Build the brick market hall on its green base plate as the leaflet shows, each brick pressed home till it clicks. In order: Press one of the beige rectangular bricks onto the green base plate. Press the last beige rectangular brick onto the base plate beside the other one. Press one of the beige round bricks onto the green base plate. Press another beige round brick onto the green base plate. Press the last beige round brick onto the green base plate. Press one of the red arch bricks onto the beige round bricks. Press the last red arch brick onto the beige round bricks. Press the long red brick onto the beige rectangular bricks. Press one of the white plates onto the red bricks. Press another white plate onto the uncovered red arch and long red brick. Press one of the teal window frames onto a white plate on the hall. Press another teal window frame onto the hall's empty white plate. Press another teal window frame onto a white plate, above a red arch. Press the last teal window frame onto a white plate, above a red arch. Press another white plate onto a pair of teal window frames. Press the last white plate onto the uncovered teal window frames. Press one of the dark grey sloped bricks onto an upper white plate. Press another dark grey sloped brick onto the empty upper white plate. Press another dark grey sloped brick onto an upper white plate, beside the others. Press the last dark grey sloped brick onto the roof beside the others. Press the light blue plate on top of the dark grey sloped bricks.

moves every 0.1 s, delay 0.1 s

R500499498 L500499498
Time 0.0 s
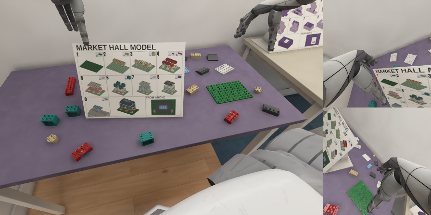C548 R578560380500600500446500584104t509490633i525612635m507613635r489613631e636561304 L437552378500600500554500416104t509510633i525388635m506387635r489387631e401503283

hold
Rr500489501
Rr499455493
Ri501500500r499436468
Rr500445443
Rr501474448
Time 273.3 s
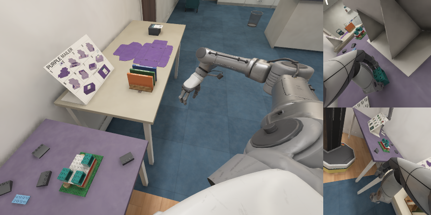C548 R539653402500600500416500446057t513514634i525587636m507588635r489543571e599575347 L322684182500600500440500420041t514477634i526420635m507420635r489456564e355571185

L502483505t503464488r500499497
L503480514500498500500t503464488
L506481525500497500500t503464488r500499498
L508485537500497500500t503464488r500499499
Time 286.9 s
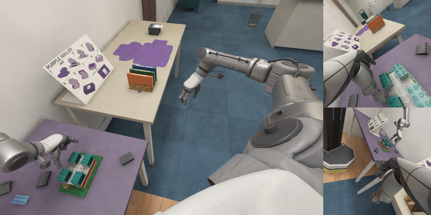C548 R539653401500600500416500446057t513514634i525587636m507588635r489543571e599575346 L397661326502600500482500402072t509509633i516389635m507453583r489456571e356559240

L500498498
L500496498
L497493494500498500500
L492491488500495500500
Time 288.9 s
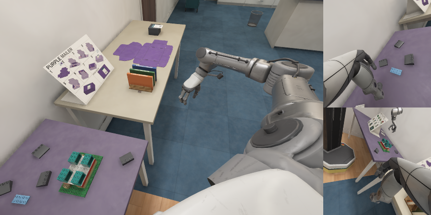C548 R539653402500600500416500446057t513514634i525587636m507588635r489543571e599575347 L348652263498600504574504433029t514481622i517420624m507453580r489456571e354548178

L469496459500481501500t500497501i501504499m500500499r500500499
L469496459500481501500t500500499i500499500m500501500r500500501
L469496458500481501500t500500499i500500501r500500501
L469496458499481501500t500499499i499498500r500500501
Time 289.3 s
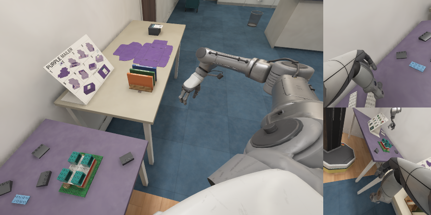C548 R539653402500600500416500446057t513514634i525587636m507588635r489543571e599575347 L334650246496600504590505457026t515479623i517421623m507453580r489456571e358541170

L468496459499481501500i500499500
L468496459500481501500
L469496459500481501500
L469496459499481501500
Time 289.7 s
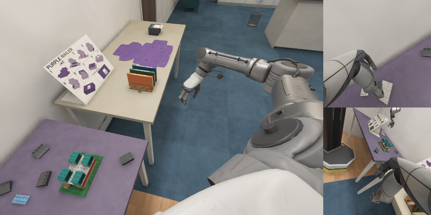C548 R539653402500600500416500446057t513514634i525587636m507588635r489543571e599575347 L320649228495600502599506484026t515479622i517420623m507453580r489456572e360536165

L469496459499481501500
L469496459500481501500
L469496459500481501500
L468495459499481501500
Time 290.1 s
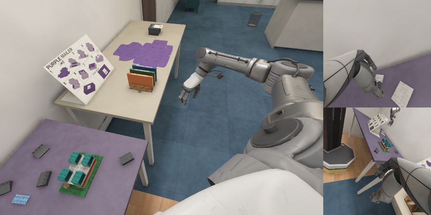C548 R539653402500600500416500446057t513514634i525587636m507588635r489543571e599575347 L306647211494600500599506513026t515479622i517420624m507453580r489456572e362533163

L470498461499481501500
L473503465499481501500e496508505
L479513472499481501500e492517510
L486525482499481501500e489527515
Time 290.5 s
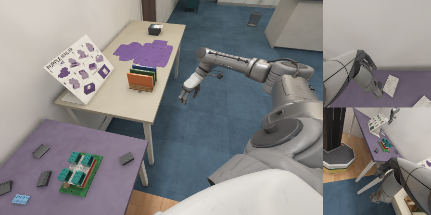C548 R539653402500600500416500446057t513514634i525587636m507588635r489543571e599575347 L294648195493600498591507540026t515479622i517420624m507453580r489456572e362534164

L493537489499480501500
L497545497499481501500
L500550499499481501500
L502549500499481501500
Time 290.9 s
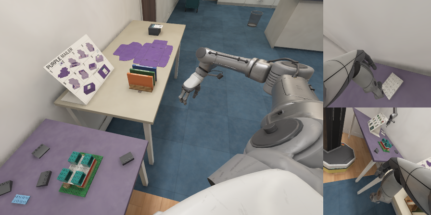C548 R539653402500600500416500446057t513514634i525587636m507588635r489543571e599575347 L290665191494600495576508564026t515479622i517420624m507453580r489456572e357549171

L502543500499482501500
L502533501499484501500
L502522501499488501500
L502512500500492500500
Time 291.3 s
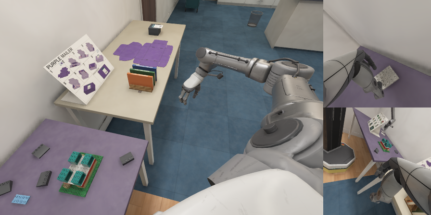C548 R539653402500600500416500446057t513514634i525587636m507588635r489543571e599575347 L291682191495600492557509582026t515479622i517420624m507453580r489456572e356568181

L501505499500496500500
hold
hold
hold
hold
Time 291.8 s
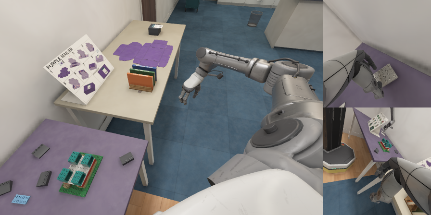C548 R539653402500600500416500446057t513514634i525587636m507588635r489543571e599575347 L291684191495600492553509585026t515479622i517420624m507453580r489456572e356572184

hold
hold
L501499500
hold
L501499501
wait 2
L501499499
hold
L501502499500499501500
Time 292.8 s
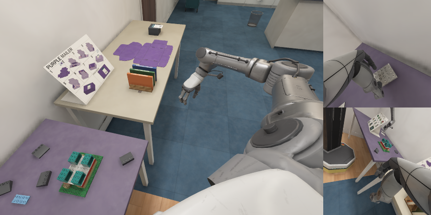C548 R539653402500600500416500446057t513514634i525587636m507588635r489543571e599575347 L291684191495600492553509584026t515479622i517420624m507453580r489456572e356572184

L501506499
L500512499
L500514500
L501513500
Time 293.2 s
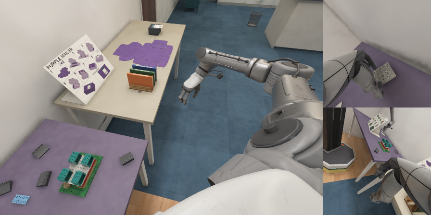C548 R539653402500600500416500446057t513514634i525587636m507588635r489543571e599575347 L291688191495600492552510585026t515479622i517420624m507453580r489456572e356575185

L501509500
L501505499
L501503499
hold
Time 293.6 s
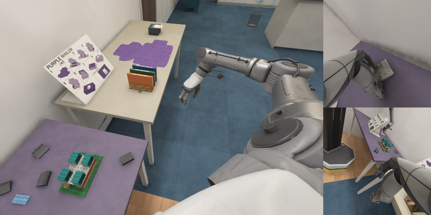C548 R539653402500600500416500446057t513514634i525587636m507588635r489543571e599575347 L291692191495600492552510585026t515479622i517420623m507453580r489456572e357579187

hold
Lt500499500i500501500
Lt501495500i500504500
hold
Lt501495500i500504501
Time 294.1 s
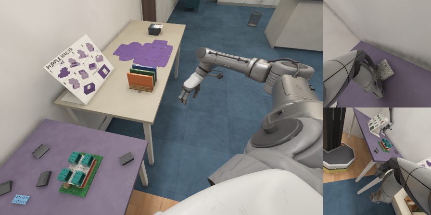C548 R539653402500600500416500446057t513514634i525587636m507588635r489543571e599575347 L291692191494599492552510585023t515476622i517421623m507453580r489456572e357580187

Lt500501500i500504501
Lt500498500i500502500r500500499
R500499499 Lt500495499i501505498m500500497r500500497
Lt500494499i501505498
Lt500492498i501507498m500500496r500500497
L501499500t501492498i501508498m500500497r500500497
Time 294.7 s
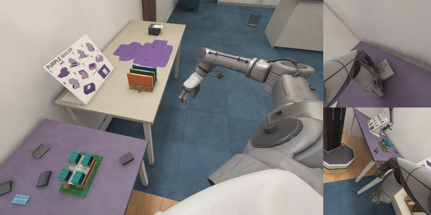C548 R539653402500600500416500446057t513514634i525587636m507588635r489543571e599575347 L291692191494599492552510585021t516475622i517423623m507453578r489456569e357580187

L501498500t501491498i501509498m500500497r500500497
L500494499t501490498m500500497r500500497
L500488499t501489498i501510497m500500497r500500497
L501481500500501500500t501489498m500500497r500499497
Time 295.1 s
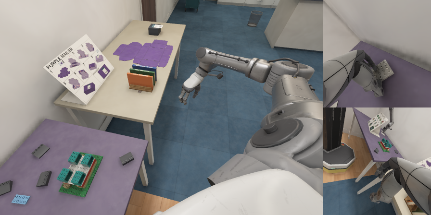C548 R539653402500600500416500446057t513514634i525587636m507588635r489543571e599575347 L291691191495600492552510585020t516474622i517423623m507453575r489456566e357579187

L502474500500504500500t501489497i502511496m500500497r500499497
L502466500500508500500t501488497i502512496m500500497r500499497
L503460502500512500500t501488497m500499497r500499498
L510461509500515499500t501488497r500499498
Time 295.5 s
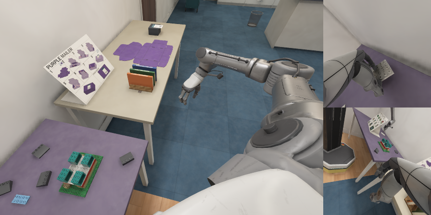C548 R539653402500600500416500446057t513514634i525587636m507588635r489543571e599575347 L291681191494599492557510582020t516474622i517423623m507453571r489455562e355568181

L517466516500518499500t501488497m500499498r500498499
L525475526500519500500t501488497m500499499
L531483534500519500500t501488496
L534488538500520499500t501488496
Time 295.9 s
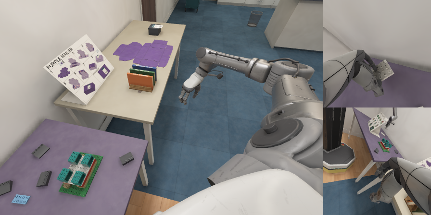C548 R539653402500600500416500446057t513514634i525587636m507588635r489543571e599575347 L297667198492599494576510564020t516474622i517423623m507452568r489453560e356553174

L536490539500520499500t501488497
L537491539501519500500t501488497
L536491540501519500500t501488497
L536490540500519499500t501488497
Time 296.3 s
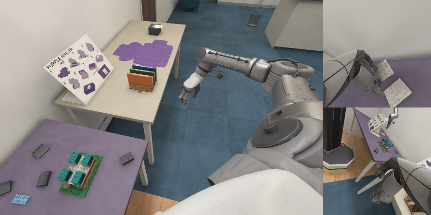C548 R539653402500600500416500446057t513514634i525587636m507588635r489543571e599575347 L312662215490599496591510540021t516474622i517423624m507452568r489453560e356548173

L536490539500520499500t501488497
L536491539500520500500t501488497
L536491539501519500500t501488497
L536491539501519499500t501487496e495503514
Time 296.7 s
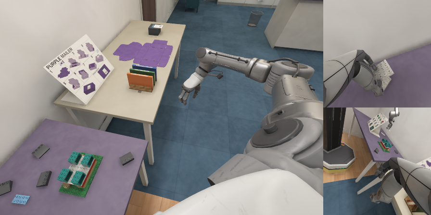C548 R539653402500600500416500446057t513514634i525587636m507588635r489543571e599575347 L327658233490599499599510511021t516474622i517423623m507452568r489453560e355548175

L536490539500520499500t501487496
L536490540500520500500t501488496
L536490539500519500500t501488497
L536490539501519500500t501488497
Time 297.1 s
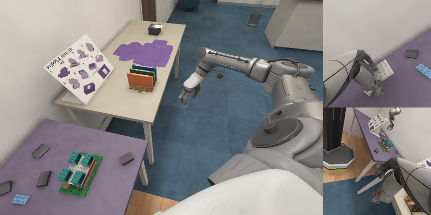C548 R539653402500600500416500446057t513514634i525587636m507588635r489543571e599575347 L343654250490600502598510482021t516474622i517423624m507452568r489453560e353550181

L535490539501520499500t501488497
L535491539500520499500t501488497
L535491539500519500500t501488497
L536490539501519500500t501487497
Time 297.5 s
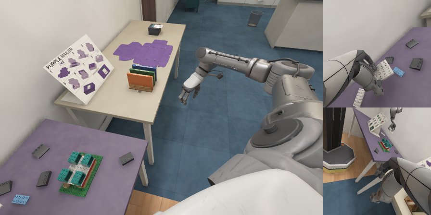C548 R539653402500600500416500446057t513514634i525587636m507588635r489543571e599575347 L358650268491600504589510455021t516474622i517423624m507452568r489453560e352553189

L536489539501520499500t501487496
L535490539501520499500t501487496e497503530
L535490538501519500500t501488496
L535490539500519500500t501488497
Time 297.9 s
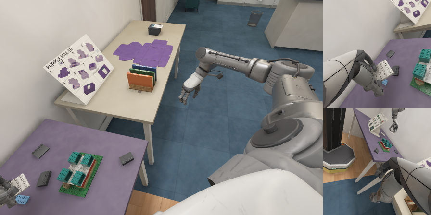C548 R539653402500600500416500446057t513514634i525587636m507588635r489543571e599575347 L373646285493600507572510431021t516474622i517423624m507452568r489453560e350556200

L535491538500520499500t501488497
L535490539501520499500t501488497
L535490538501519499500t501488497
L533493537500519500500t501487496
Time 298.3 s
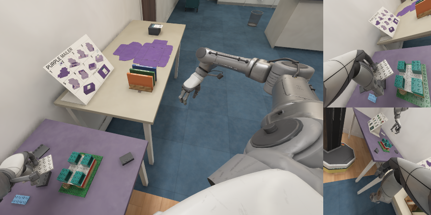C548 R539653402500600500416500446057t513514634i525587636m507588635r489543571e599575347 L389642302495600508549510413021t516474622i517423624m507452568r489453560e350558215

L530498534500520500500t501487496
L524509527501520499500t501488496
L517522518501520499500t501488497
L508535508501519499500t501488497
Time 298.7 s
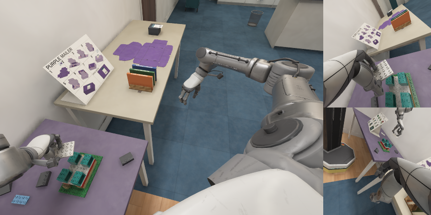C548 R539653401500600500416500446057t513514634i525587636m507588635r489543571e598575346 L402642317498600509521509403021t516474622i517423624m507452568r489453560e352559229

L501543501501519499500e504512508
L499541498501517499500t501487497e504506511
L498532498500515499500t501487497e504503512
L498519497500510500500t501487496e503501509
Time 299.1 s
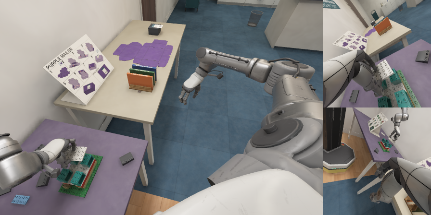C548 R539653401500600500416500446057t513514634i525587636m507588635r489543571e599575346 L405658320501600510493510401021t516474622i517423624m507452568r489453560e355563234

L499509497501506500500t501488496e502500506
L499503498t501488496
L499501498t501488497
hold
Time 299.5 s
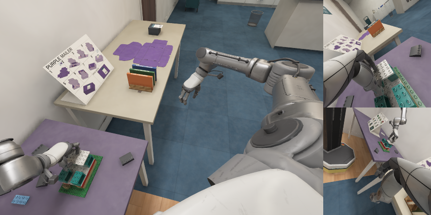C548 R539653401500600500416500446057t513514634i525587636m507588635r489543571e599575346 L404664320502599510483510402021t516474622i517423624m507452568r489453560e355564236

hold
Lt501487496
Lt501487496
hold
Lt501488497
hold
Lt501488497
Lt501487497
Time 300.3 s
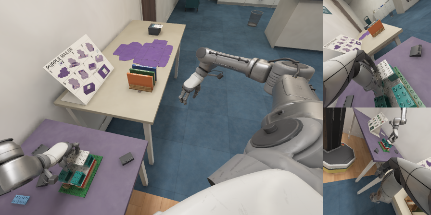C548 R539653401500600500416500446057t513514634i525587636m507588635r489543571e599575346 L404664320502599510483510402021t516474622i517423624m507452568r489453560e355564236

L500500498
hold
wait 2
L500502497499501499500
L500506496499502498500
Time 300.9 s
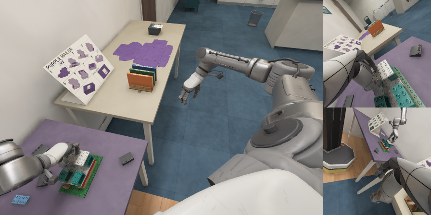C548 R539653401500600500416500446057t513514634i525587636m507588635r489543571e599575346 L404664320502600510483510402020t516474623i517423624m507452568r489453560e355564236

L500508497
L500510497500501499500
L500507498
L500504499
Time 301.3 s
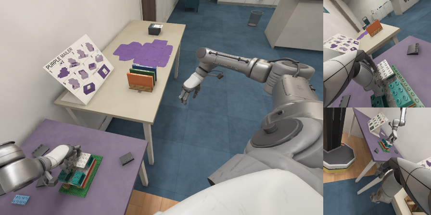C548 R539653401500600500416500446057t513514634i525587636m507588635r489543571e599575346 L404668319504600509481509402020t516474623i517423624m507452568r489453560e356565237

hold
Lt501487496i501512497
hold
hold
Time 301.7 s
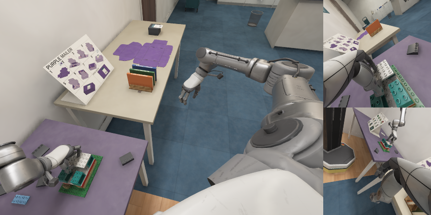C548 R539653402500600500416500446057t513514634i525587636m507588635r489543571e599575347 L404668319504600509481510402021t516474622i517423623m507452568r489453560e356565237

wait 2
L499501499
L499501500
L499501500500499500500
hold
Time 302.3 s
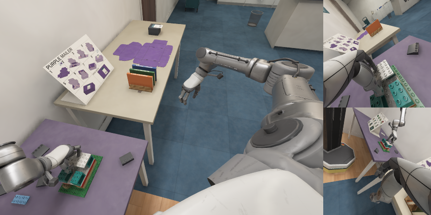C548 R539653402500600500416500446057t513514634i525587636m507588635r489543571e598575347 L404669319504600509481510402021t516474622i517424624m507452568r489453560e356565237

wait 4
Lt501493498i501506498
Lt500499500i500501500
Lt500501500i500499500
Lt500501500
Lt500502500i500498500
Li500498500
Lt499503500i499496500
L500500499i499496501
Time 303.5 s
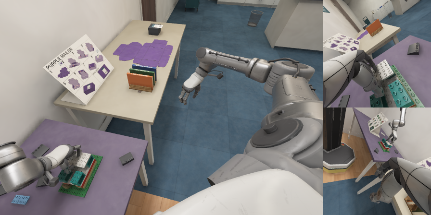C548 R539653401500600500416500446057t513514634i525587636m507588635r489543571e599575346 L404669319504600509481510402023t515476622i517422623m507452568r489453560e356566237

Li499496501
Li499497501
L500498499i499497501
L500494499
L499489499498500500500
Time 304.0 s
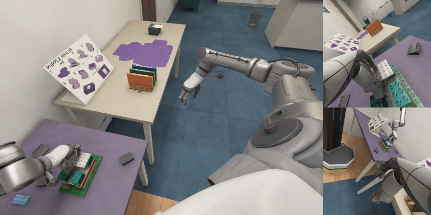C548 R539653402500600500416500446057t513514634i525587636m507588635r489543571e599575347 L404668319504599509481510402027t515478622i516419624m507452568r489453560e356566237

L498485498497500501500i500501500m500501504r500502503
L497487498495500502500i500502499m500500506r500501505
L496493498494500503500i500503499m500500506r500501506
L496497499495500503500m500500507r500501506
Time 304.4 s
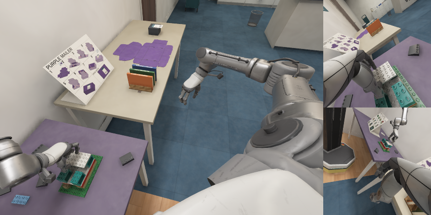C548 R539653401500600500416500446057t513514634i525587636m507588635r489543571e599575346 L403664319503600505481505402027t515478622i516418624m507452571r489455563e356558240

Li500501500m500501506r500501505
L499500498499500500500m500501505r500502504
L500500498r500501503
hold
